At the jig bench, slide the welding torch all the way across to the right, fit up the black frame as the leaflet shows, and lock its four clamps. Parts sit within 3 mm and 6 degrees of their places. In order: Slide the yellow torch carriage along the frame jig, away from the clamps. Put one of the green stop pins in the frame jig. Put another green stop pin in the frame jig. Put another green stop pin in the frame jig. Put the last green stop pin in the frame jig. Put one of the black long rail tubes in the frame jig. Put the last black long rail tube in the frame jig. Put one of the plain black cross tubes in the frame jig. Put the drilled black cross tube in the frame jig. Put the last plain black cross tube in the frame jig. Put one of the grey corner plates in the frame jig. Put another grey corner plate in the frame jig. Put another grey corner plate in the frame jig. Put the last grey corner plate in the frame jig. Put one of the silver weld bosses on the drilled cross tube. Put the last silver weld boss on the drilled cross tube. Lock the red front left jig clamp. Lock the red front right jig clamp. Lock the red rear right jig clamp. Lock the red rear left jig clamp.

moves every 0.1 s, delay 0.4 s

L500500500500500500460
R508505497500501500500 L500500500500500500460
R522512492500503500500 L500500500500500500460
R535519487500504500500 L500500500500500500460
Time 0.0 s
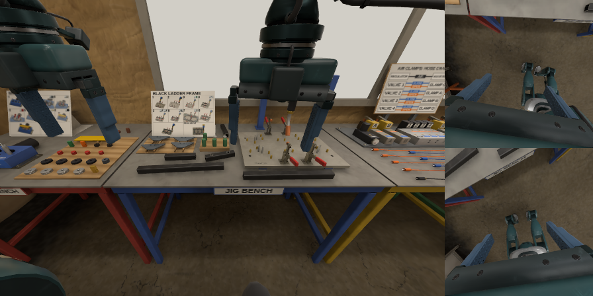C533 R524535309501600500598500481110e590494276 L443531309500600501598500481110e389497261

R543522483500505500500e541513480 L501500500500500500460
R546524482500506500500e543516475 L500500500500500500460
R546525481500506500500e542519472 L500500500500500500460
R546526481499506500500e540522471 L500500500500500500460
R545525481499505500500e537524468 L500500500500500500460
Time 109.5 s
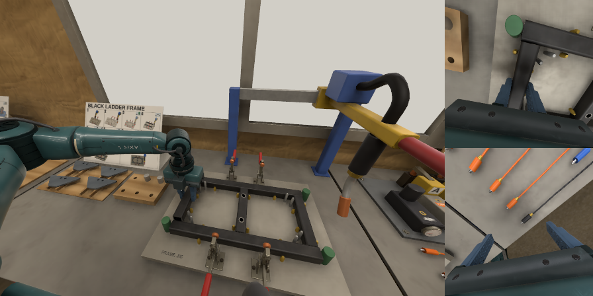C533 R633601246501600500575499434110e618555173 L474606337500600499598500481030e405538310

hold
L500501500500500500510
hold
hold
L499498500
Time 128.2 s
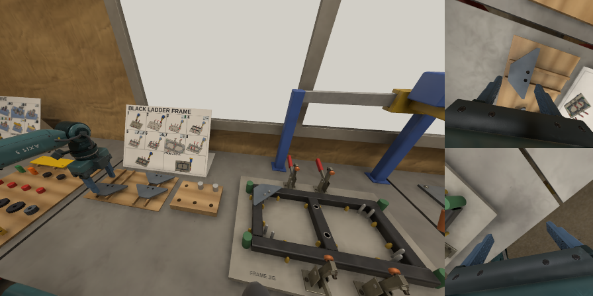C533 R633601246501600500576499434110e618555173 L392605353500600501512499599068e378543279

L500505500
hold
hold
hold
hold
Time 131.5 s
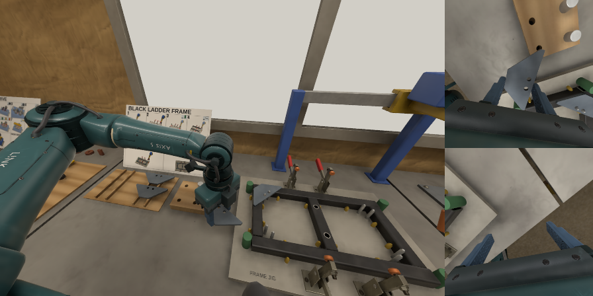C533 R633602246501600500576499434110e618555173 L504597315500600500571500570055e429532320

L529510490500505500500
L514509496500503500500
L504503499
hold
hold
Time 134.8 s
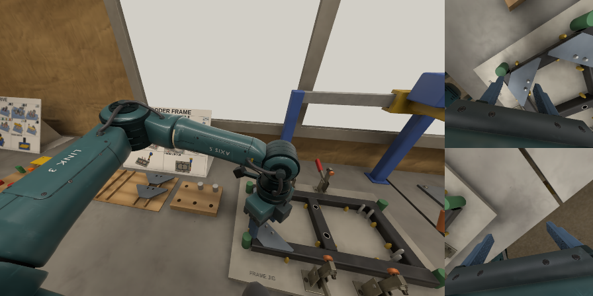C533 R633602246501600500576500434110e618555173 L530597308500600501581500558062e456532322

L454504528500490501500
L454504529500490500500
L455504529500490500500e461501486
L455505529500490501500
L456504528500490501500
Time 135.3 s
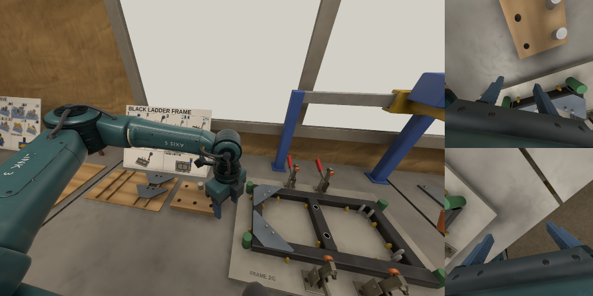C533 R633602246501600500575500434110e618555173 L504599324500600500568500573062e431534321

L455504528500490500500
L455504529501490500500
L455504529501489501500
L454505529500489501500
L454505529500490500500e484500488
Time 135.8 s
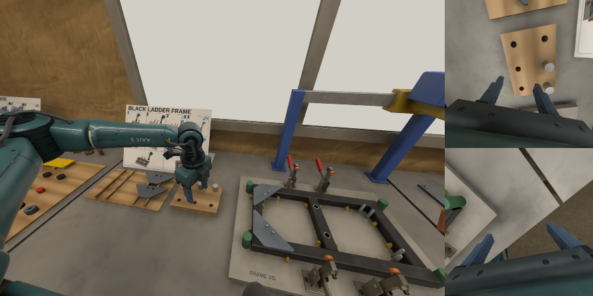C533 R633601246501600500575500434110e618555173 L480601339500600499554500584062e411535314

L454504529500490500500e486501489
L455503529501490500500e490502492
L455505529500490501500
L457504528501490501497
L463504524500491500500
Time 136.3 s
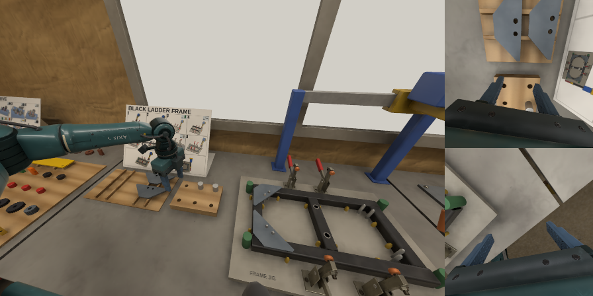C533 R633602246501600500576499434110e618555173 L456603354500600500537500593062e400538306

L471503518501494500500
L484502510500497501500
hold
hold
L500499500501500500500
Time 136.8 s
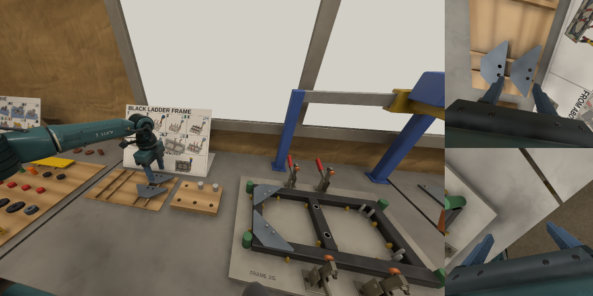C533 R633601246501600500575499434110e618555173 L435605367501600499521500598059e396540303

hold
hold
hold
L499510500
L498519500
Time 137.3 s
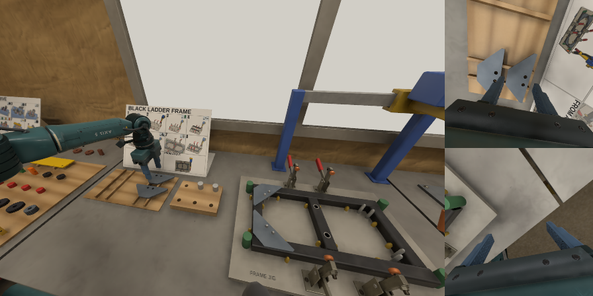C533 R633601246501600500575499434110e618555173 L432605369500600500519500598059e396540304

L498522499
L500517500500499500485
L500511500
hold
hold
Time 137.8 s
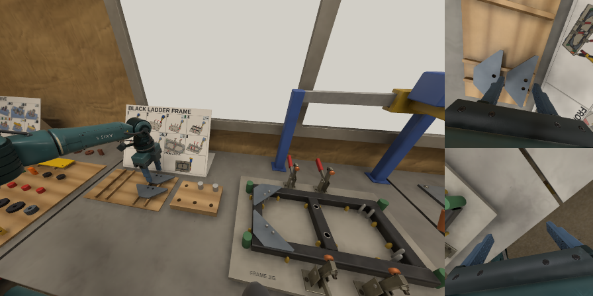C533 R633601246501600500576499434110e618555173 L431610369500600500519500598059e396541304

L499505499
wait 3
L499504499499500500516
hold
hold
L500502500
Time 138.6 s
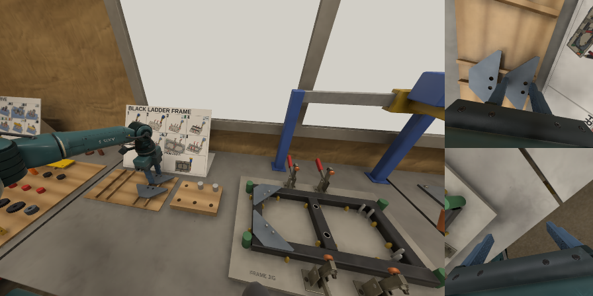C533 R633602246501600500576500434110e618555173 L431613369500600500518500598044e396543304

L500496500
L500488501
L500480501
L500480500
L500487500
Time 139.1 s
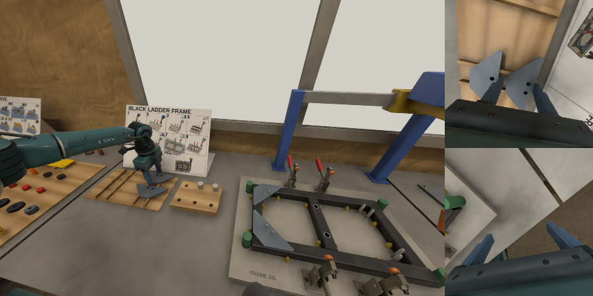C533 R633601246501600500575499434110e618555173 L431612369500600500518500598060e396543304

hold
hold
hold
hold
L501510501
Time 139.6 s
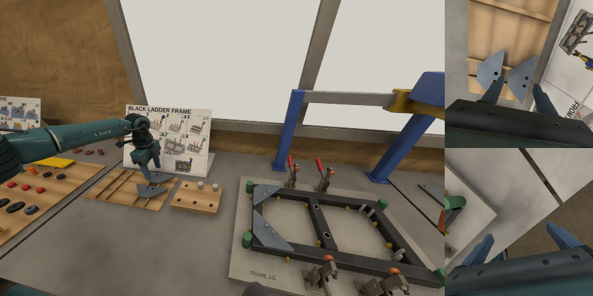C533 R633601246501600500575499434110e618555173 L431605369500600500518500598060e396540303

L501519502
L500522502
L500517501501500500484
L501510500
L500505500
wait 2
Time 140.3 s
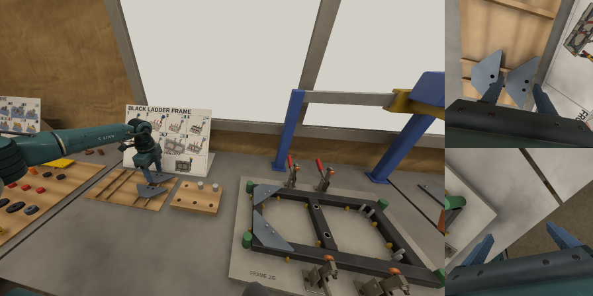C533 R633601246501600500576499434110e618555173 L432611369500600499518501598060e397543304

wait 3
L505488498e500493500
L512476494500498500500e499488499
L526473486500495500500e499487498
L538482477500493500500e502490501
L546489473500491500500
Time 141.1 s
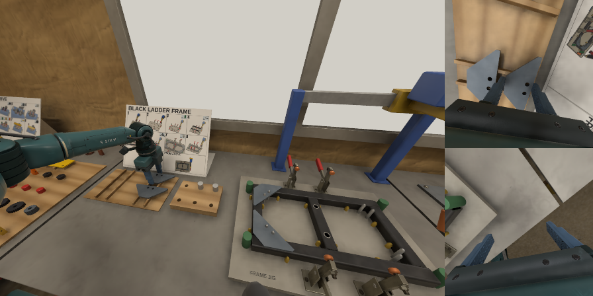C533 R633601246501600500575500434110e618555173 L432613369500600500518500598055e397544305

L548491472499491500500
L547493472499491499500
L548492473500491499500
L547492473500491500500
L547493472500491500500e522492514
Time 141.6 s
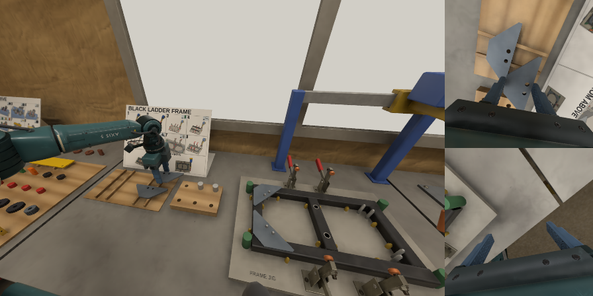C533 R633602246501600500575499434110e618555173 L446604361499600501509499600055e397539305

L547494472500490500500e524490514
L547493472499490500500
L547493473499491500500
L547493473500491500500
L547493472500491499500
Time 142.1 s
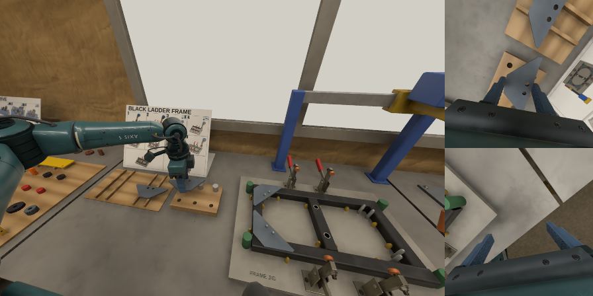C533 R633602246501600500575499434110e618555173 L468601348499600500494500600055e406536311

L547493473500491499500
L546493473500491500500
L547493473500491500500e545492508
L547493473500491500500e546491505
L547493473500490500500e547492502
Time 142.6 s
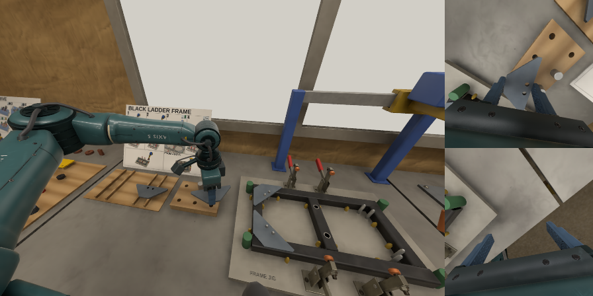C533 R633602246501600500575499434110e618555173 L496598332499600500476500597055e423533318

L547493473500491500500e548493499
L547493473500491499500
L547492473500491499500
L545493473500491500500
L539494477500493500500
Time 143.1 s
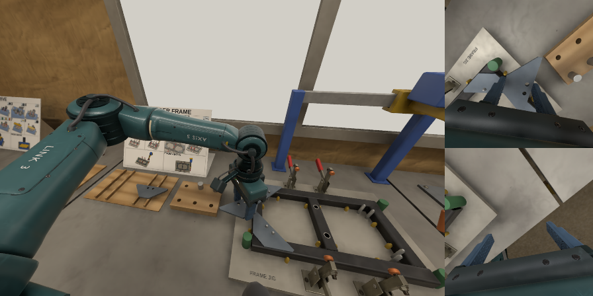C533 R633602246501600500576499434110e618555173 L520595318499600500460500592055e446529322

L530496483500494500500
L516497491
hold
L500499500
hold
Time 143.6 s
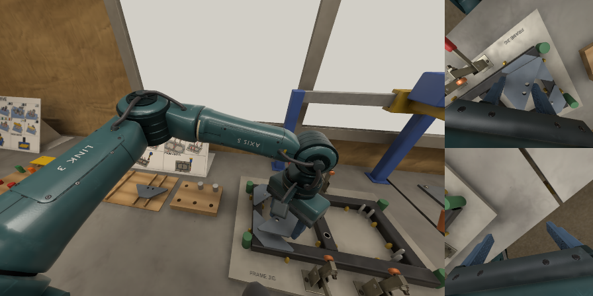C533 R633602246501600500575499434110e618555173 L543591305499600500446500584055e470527318

hold
B500497500
B500493500
B500488500
B500484500
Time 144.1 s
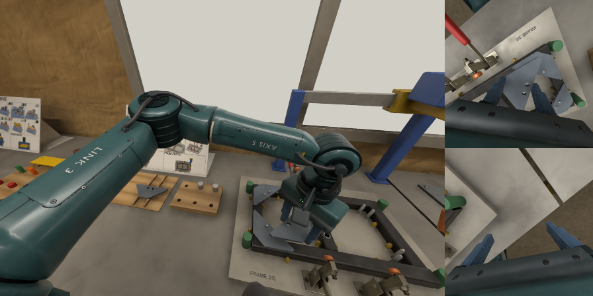C533 R633602246501600500576499434110e618555173 L548591302499600500444500583055e475527317

B500479500
B500475500
B500472500
B500469500
B500466500
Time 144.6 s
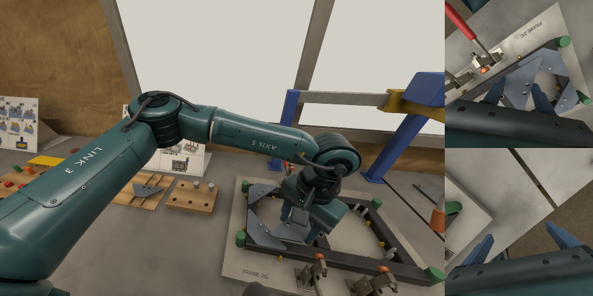C533 R633602246501600500575499434110e617555173 L548591302499600499444500583055e474527317

B500463500
B500461500
B501460500
B501461500
B500462500
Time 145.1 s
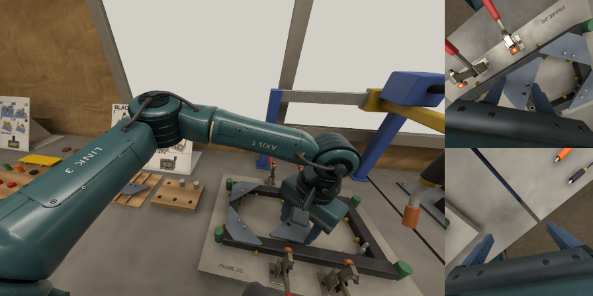C533 R633602246501600500575499434110e616555173 L548591302499600499444500583055e473527317

B500463500
B500464500
B500465500
B500469500
B500472500
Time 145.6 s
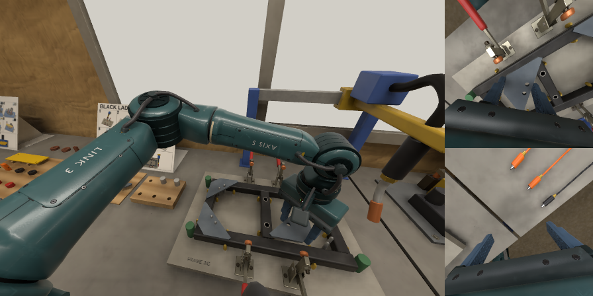C533 R633602246501600500575499434110e616555173 L548591302499600499444500583055e473527317

B500476500
B500479500
L500499500 B500484500
B500489500
B500494500
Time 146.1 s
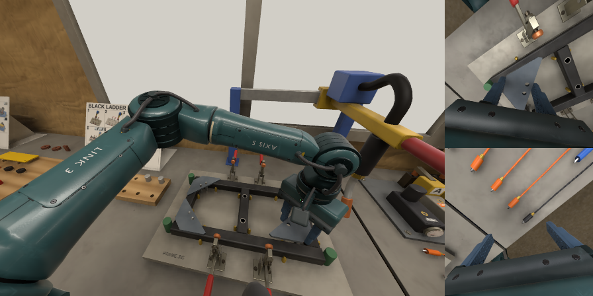C533 R633602246501600500576500434110e618555173 L548591302499600500444500583055e474527317

hold
hold
hold
L502507500
L503515499
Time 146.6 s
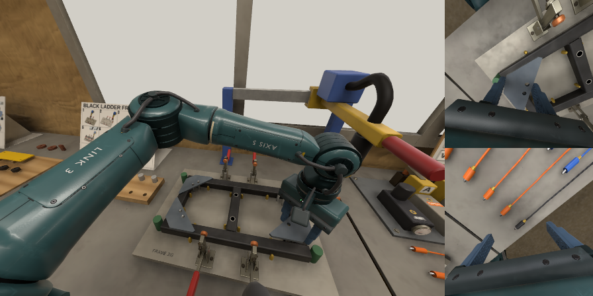C533 R633602246501600500576500434110e618555173 L548591302499600500444500583055e475527317

L503518499
L501515500
L500509500
hold
hold
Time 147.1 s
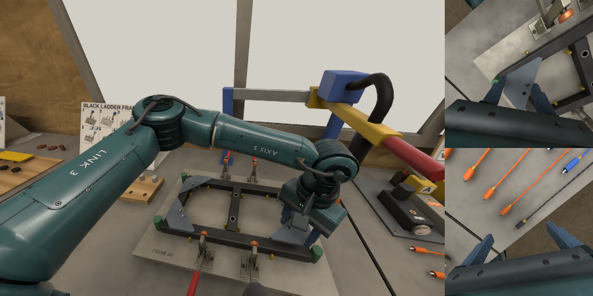C533 R633602246501600500576499434110e618555173 L548595302499600499444500583055e476529317

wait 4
L500500499
L500503498
L500505498
L500505499
L500505500
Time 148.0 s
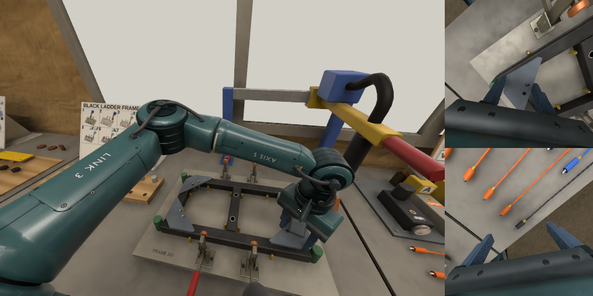C533 R633602246501600500575499434110e618555173 L549598302499600500444500583055e476531317

L500505500
L500505500
L500505500
L500505500
L500503500
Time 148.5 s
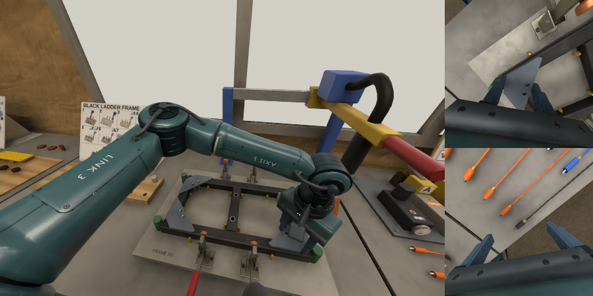C533 R633602246501600500575499434110e618555173 L549601302499600500444500583055e477532317

L500501500
hold
L500500500
hold
hold
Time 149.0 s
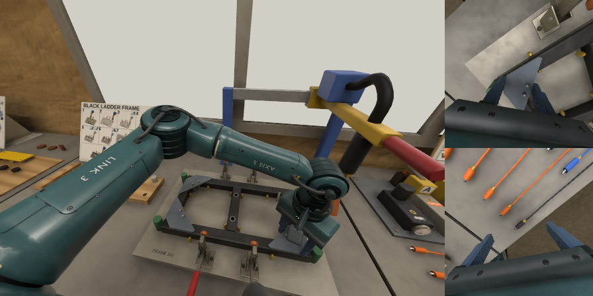C533 R633602246501600500575499434110e618555173 L549604302499600500444500583055e477533317

L500500500500500500510
L500499500500500500507
hold
L499497500
L496485501
L490474503500501500500
L473479509500504500500
L455492515500506500500
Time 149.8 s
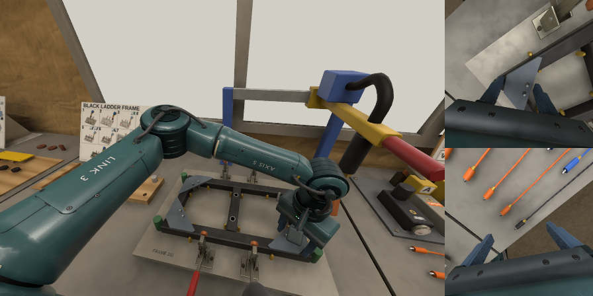C533 R633602246501600500575499434110e618555173 L549603302500600500444500583062e477533317

L445501519500507500500
L444502519500507501500
L444502518500507501500
L445502518500507500500
L445502519499507500500
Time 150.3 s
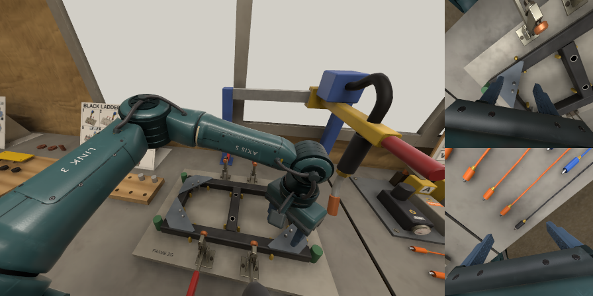C533 R633602246501600500576500434110e618555173 L538596305500600500448500585062e465529320

L445502518499507501500
L445502518500507501500e446501486
L446502518500507500503e448502482
L445502519500507500500e449504478
L446502519500507500500e452506475
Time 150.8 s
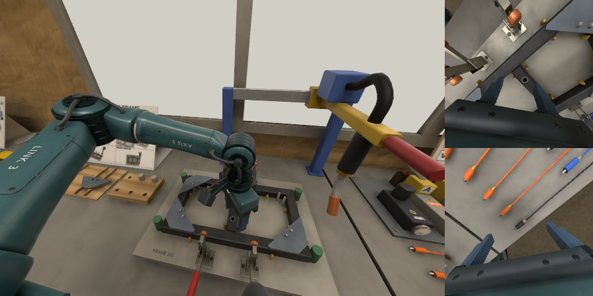C533 R633602246501600500576500434110e618555173 L509597315500600500459500591062e435530321

L446502519500507501500
L445501519500507501500
L445502518500507500500
L445502518500507500500
L445502519500507501500
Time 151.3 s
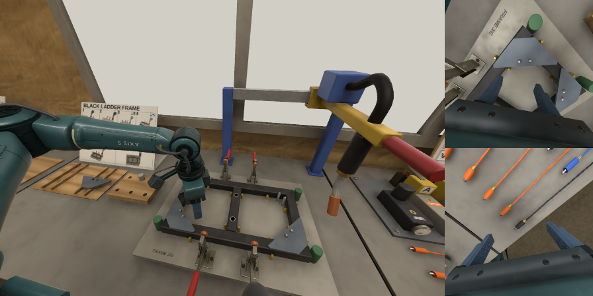C533 R633602246501600500575500434110e618555173 L480598325500600500471500596065e407532311

L445502520501507501500
L446502519501507500500
L445502518500507500500e484504476
L446502518500507500500
L446501519500507500503
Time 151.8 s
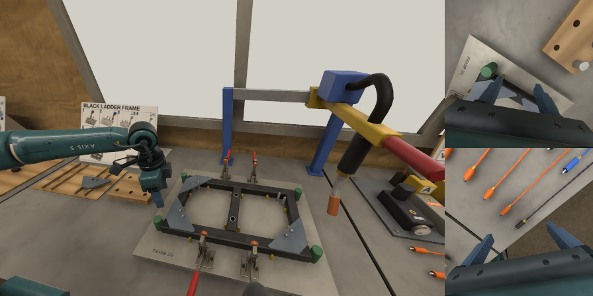C533 R633602246501600500575500434110e618555173 L454599333500600500482500598065e388537295

L445502519500507501500
L444502519501507501500
L444502519501507501500
L445501519500507500500
L446502519500508500500
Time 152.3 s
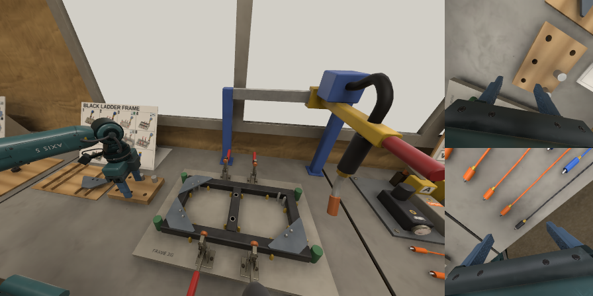C533 R633602246501600500575500434110e618555173 L426600343500600500494500600065e379540282

L445502520500508501500
L445502520501507501500e507496512
L447503519501507501500
L457508515501506501500
L471514511500504501500
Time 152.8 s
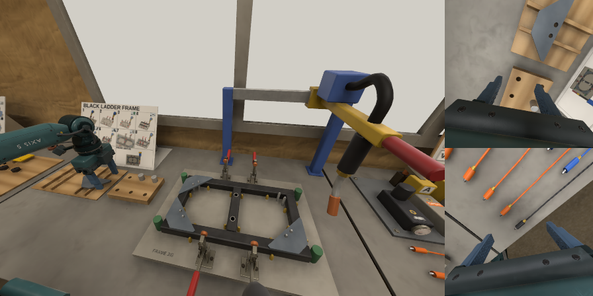C533 R633602246501600500576499434110e618555173 L394601353501600499508501600068e378542280

L486511506
L495504503
hold
hold
hold
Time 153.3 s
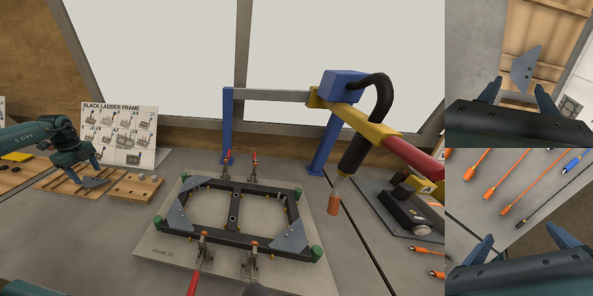C533 R633601246501600500575499434110e618555173 L370604361500600500519500598068e382541287

L500510501
L500519501
L500522501
L500518500500500500476
L500511500
